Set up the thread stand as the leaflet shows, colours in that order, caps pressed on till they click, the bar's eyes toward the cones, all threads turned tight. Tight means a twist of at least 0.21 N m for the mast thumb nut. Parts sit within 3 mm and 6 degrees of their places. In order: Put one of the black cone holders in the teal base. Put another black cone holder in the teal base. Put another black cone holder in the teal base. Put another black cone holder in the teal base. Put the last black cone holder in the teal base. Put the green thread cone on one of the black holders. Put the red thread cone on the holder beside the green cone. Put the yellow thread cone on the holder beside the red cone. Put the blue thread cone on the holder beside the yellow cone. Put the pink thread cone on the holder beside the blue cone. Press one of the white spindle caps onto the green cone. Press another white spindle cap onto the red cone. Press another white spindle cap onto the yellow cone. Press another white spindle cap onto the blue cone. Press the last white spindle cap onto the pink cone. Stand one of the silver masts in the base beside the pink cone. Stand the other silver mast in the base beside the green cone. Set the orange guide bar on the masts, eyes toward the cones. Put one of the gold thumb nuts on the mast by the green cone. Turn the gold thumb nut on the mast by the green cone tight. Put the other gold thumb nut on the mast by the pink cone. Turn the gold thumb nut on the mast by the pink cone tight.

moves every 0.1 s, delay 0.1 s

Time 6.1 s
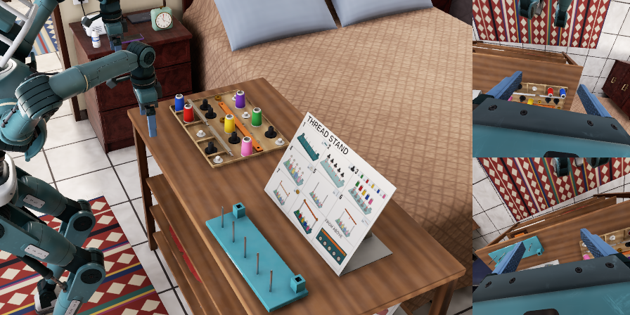C537 R435725588500600500466500594110e385668532 L397718682500600500467500594110e342677731

hold
R500497500 L500497500
R500490500e500491500 L500490500e500491500
R500483500e500482500 L500483500e500482500
R500480500e500479500 L500480500e500479500
R500484500e500482500 L500484500e500482501
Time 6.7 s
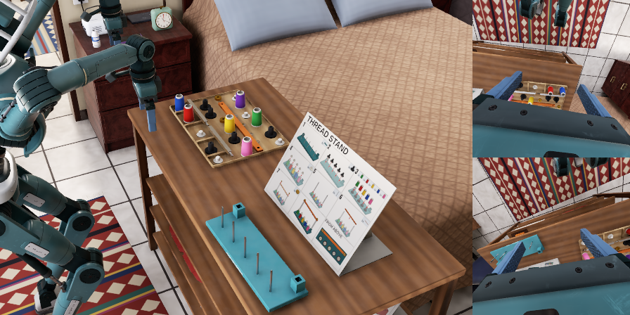C537 R435717588500600500466500594110e385662532 L397711682500600500467500594110e342670731

R500491500e500489500 L500491500e500489501
hold
R500500500
L500499500
hold
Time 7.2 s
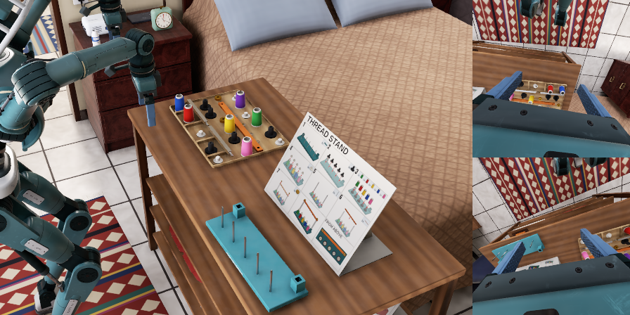C537 R435716588500600500466500594110e385659532 L397710682500600500467500594110e342668731

hold
B501499498
B505495492
B510490484
B516486476
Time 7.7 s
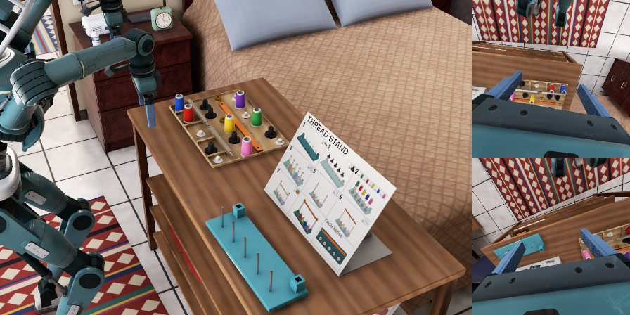C537 R437716584500600500468500595110e385659529 L401709678500600500469500595110e347668729

B520482468
B524477461
B528473455
B531470450
B534467446
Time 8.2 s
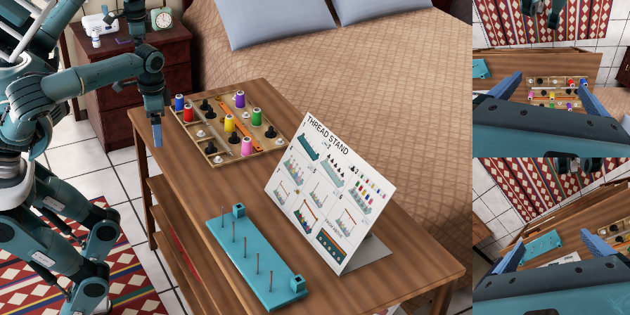C537 R447716556500600500483500599110e387659511 L427709655500600500484500599110e381668714

B536464442
B537462438
B538461436
B539461436
B539461436
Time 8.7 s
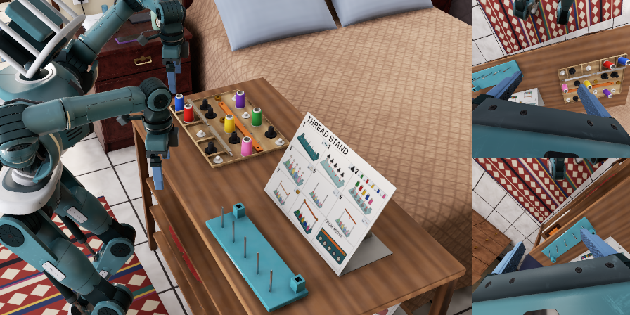C537 R454716512500600500507500600110e385659482 L457709613500600500508500600110e427668681

B538462438
B537463440
B535466443
B532468447
B529471452
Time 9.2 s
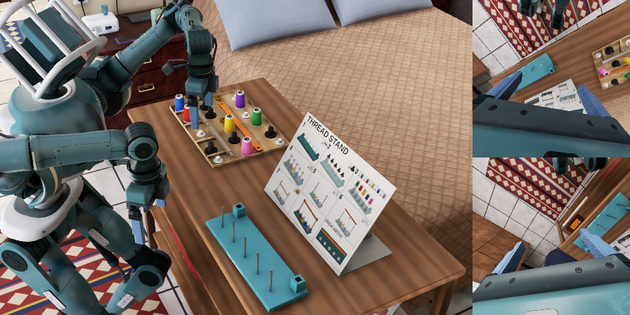C537 R450716466500600500531500595110e377659456 L478709563500600500532500595110e463668640

B526475457
B522479464
B518483471
B514487479
B509492487
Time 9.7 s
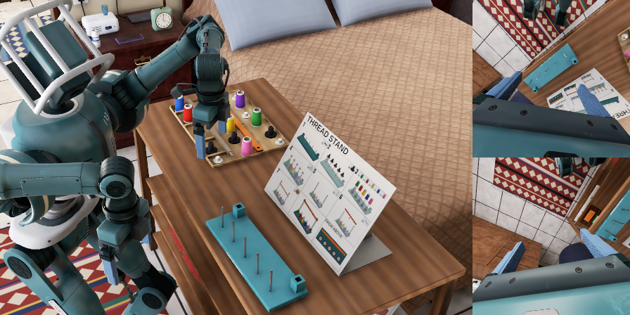C537 R444716446500600500541500591110e369659442 L483709539500600500543500590110e478668614

B504497494
hold
hold
hold
hold
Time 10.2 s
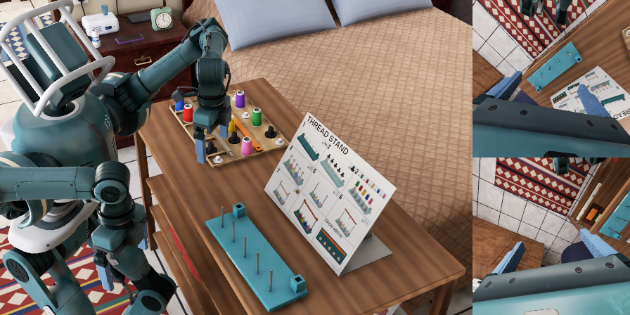C537 R443716445500600500542500591110e368659441 L483709538500600500543500590110e479668612

hold
hold
L501503507
L502507515500499500500
L504513526500498500500
L506518536500497500500
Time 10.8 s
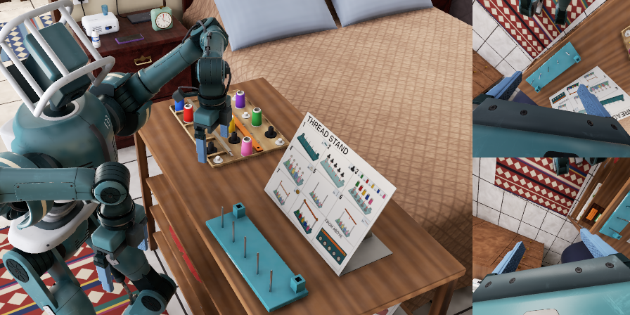C537 R443716445500600500542500591110e368659441 L484711542500600500543500590110e480670619

L507521544500496500500
L508523547500496500500e492520545
L508523547500496500500
L507522547501496500500
L506523548501496500500
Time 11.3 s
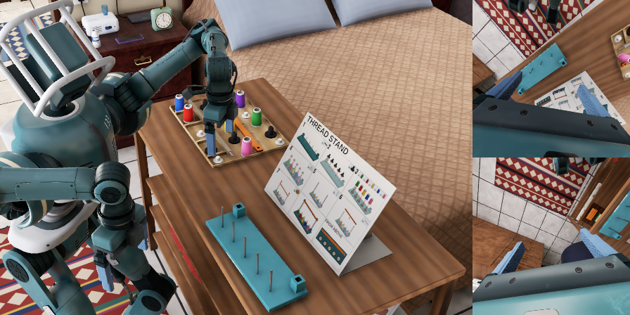C537 R443716445500600500542500591110e368659441 L488725569501600500535500594110e475683643

L505524548501496500500
L503524548500496501500
L502523548500496500460
L500523548501496500460
L498523548501496500460
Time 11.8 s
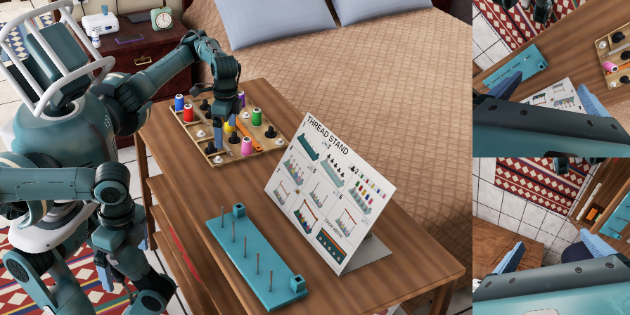C537 R443716445500600500542500591110e368659441 L490737593500600499529501596102e462703664

L496524548501496500460
L494523548501496500460
L491523547500496500460e459540515
L489523546500496500464e456535512
L488523546501496500500e451522511
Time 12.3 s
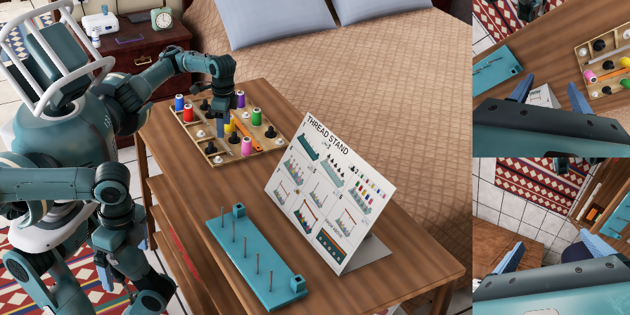C537 R443716445500600500542500591110e368659441 L487750620500600499521501598057e439724675

L487523547501495501500e449510509
L486523547501496500500e447499507
L485522547501496500500e447491505
L485521546501496500500e454486501
L486521545500496500500e461489498
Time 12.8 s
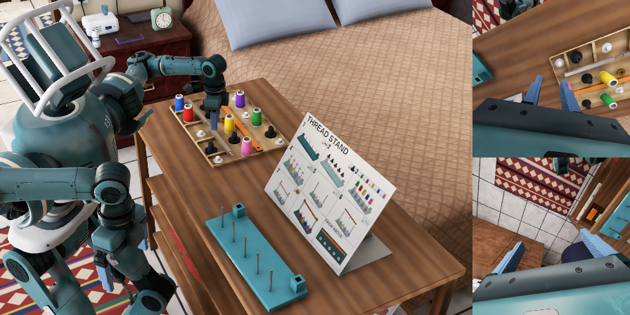C537 R443716445500600500542500591110e368659441 L479763646500600500513500599035e410724677

L488520539500497500500e468497497
L490517530501497500500e480503496
L494514518501498500500e489503497
L497512508
L499507503500499500500
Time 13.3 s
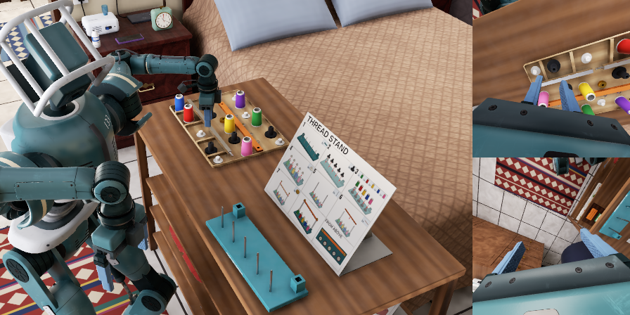C537 R443716445500600500542500591110e368659441 L474773662500600500508500600035e400723676

hold
hold
L500500499
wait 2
L502509501
L504520503
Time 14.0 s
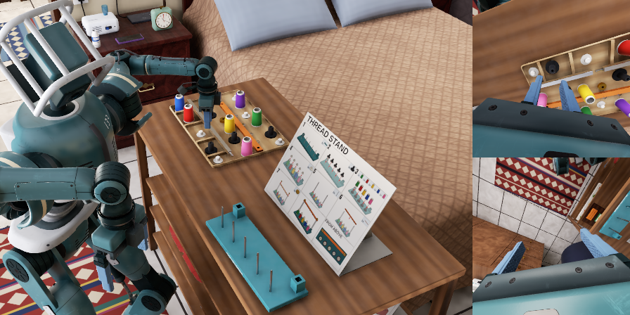C537 R443716445500600500542500591110e368659441 L474774662500600500508500600035e400723676

L505534503500500499500
L503543502e502506500
L501543501e504510499
L501538500
L500527500
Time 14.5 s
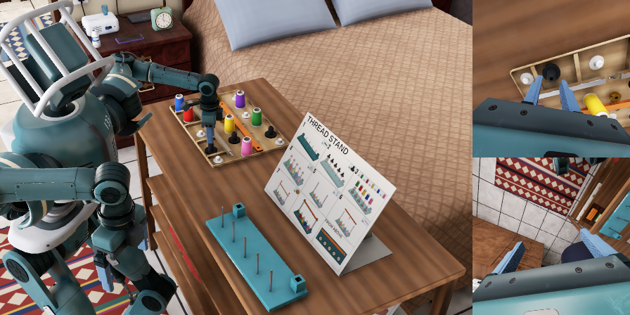C537 R443716445500600500542500591110e368659441 L476794663500600500507500600035e402726676

L499517500
L500508500
hold
hold
L500499500500500500465
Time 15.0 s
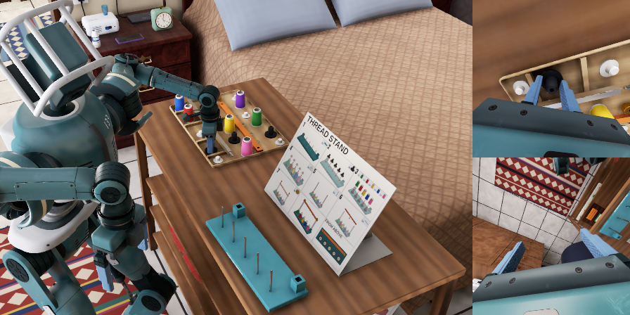C537 R443716445500600500542500591110e368659441 L476801664501600500507500600035e403726676

hold
hold
hold
hold
hold
